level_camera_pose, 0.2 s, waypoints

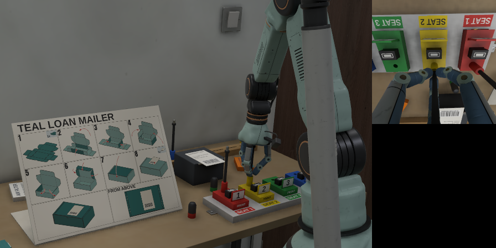R 223 615 1536, -2 100 0, -100 -2 -6, 8, tips 0 -11 146, 11 6 146, -11 6 147. Base. Camera 702, 2 30 95, 100 -5 0
R556654634498600500400498494008t500500500i500500500m500500500 B500500500

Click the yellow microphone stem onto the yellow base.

R556656634499600500400499494008m501500500
